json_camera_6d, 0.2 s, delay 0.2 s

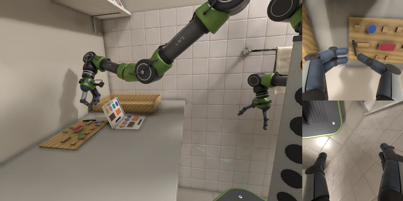R 588 112 953, -12 85 50, -54 -48 69, 126, tips 0 -75 146, 12 74 147, -12 74 147. L -309 29 856, 6 95 29, -27 30 -92, 19, tips 0 18 130, 12 -17 131, -12 -17 130. Base. Camera 1130, -5 -96 -26
{"right": {"position": [0.588, 0.112, 0.953], "rotation": [-0.832, 0.188, -0.522, -0.541, -0.483, 0.688], "gripper": 0.126, "thumb": [0.000, -0.075, 0.146], "index": [0.012, 0.074, 0.147], "middle": [-0.012, 0.074, 0.147]}, "left": {"position": [-0.309, 0.029, 0.856], "rotation": [0.961, 0.025, -0.274, -0.268, 0.299, -0.916], "gripper": 0.019, "thumb": [0.000, 0.018, 0.130], "index": [0.012, -0.017, 0.131], "middle": [-0.012, -0.017, 0.130]}, "base": [0.000, 0.000, 0.000]}

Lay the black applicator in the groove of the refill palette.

{"right": {"position": [0.588, 0.112, 0.953], "rotation": [-0.832, 0.188, -0.522, -0.541, -0.483, 0.688], "gripper": 0.126, "thumb": [0.000, -0.075, 0.146], "index": [0.012, 0.074, 0.147], "middle": [-0.012, 0.074, 0.147]}, "left": {"position": [-0.336, 0.043, 0.860], "rotation": [0.996, -0.034, -0.085, -0.071, 0.304, -0.950], "gripper": 0.018, "thumb": [0.000, 0.018, 0.130], "index": [0.012, -0.017, 0.131], "middle": [-0.012, -0.017, 0.130]}, "base": [0.000, 0.000, 0.000]}
